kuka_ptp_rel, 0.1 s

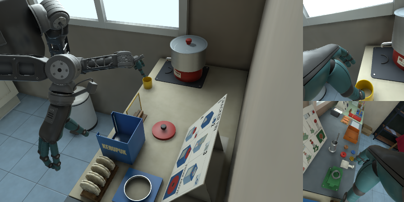R joints 109 -9 -113 52 -88 97 -54, 629 29 395, 5 11 -99, 35 -93 -8, 96, tips 15 -12 123, 21 106 124, 4 106 125, -13 107 122. L joints -25 -6 44 125 -35 -96 110, 122 605 123, 10 40 -91, 88 -47 -11, 73, tips 15 -3 124, 24 -91 125, 6 -91 125, -10 -40 66. Torso joints 425. Camera 1111 -12 920, -62 41 -67, 60 79 -7

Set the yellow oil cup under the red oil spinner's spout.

R: PTP_REL {A1 0.06, A2 0.05, A3 0.01, A4 0.04, A5 0.01, A6 0.04, A7 -0.03}
L: PTP_REL {A1 -1.49, A2 0.25, A3 -1.60, A4 -0.08, A5 0.10, A6 -0.21, A7 2.21}
L: GRIP(73.2)
